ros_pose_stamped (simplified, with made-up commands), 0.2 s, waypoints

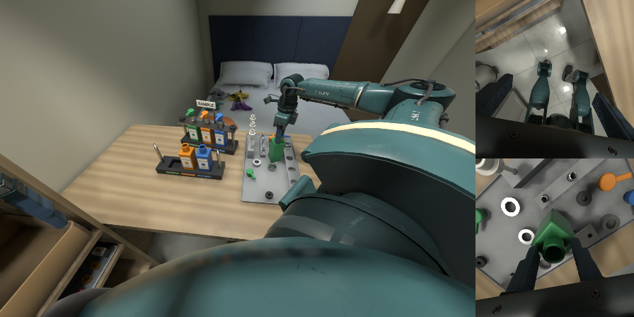R 344 -566 138, 1 0 -100, 27 -96 0, 44. L 334 112 331, 0 0 -100, 0 -100 0, 110. Base. Head -45 45. Camera 87 -58 545, 50 -50 -71, -71 -71 0
right_pose: {position: {x: 0.3438, y: -0.5663, z: 0.1384}, orientation: {x: -0.991, y: -0.136, z: -0.004, w: 0.001}}
right_gripper: {position: 0.0437}
left_pose: {position: {x: 0.3342, y: 0.1121, z: 0.3306}, orientation: {x: 1.000, y: 0.000, z: 0.001, w: 0.001}}
left_gripper: {position: 0.1100}
base: {forward: 0.0000, left: 0.0000, turn_left: 0.000}
head: {pan: -0.786, tilt: 0.784}

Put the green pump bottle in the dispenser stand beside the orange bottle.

right_pose: {position: {x: 0.3439, y: -0.5659, z: 0.1324}, orientation: {x: -0.991, y: -0.136, z: -0.005, w: 0.001}}
left_pose: {position: {x: 0.3344, y: 0.1121, z: 0.3308}, orientation: {x: 1.000, y: 0.000, z: 0.001, w: 0.001}}
base: {forward: 0.0001, left: 0.0000, turn_left: 0.000}
head: {pan: -0.784, tilt: 0.784}
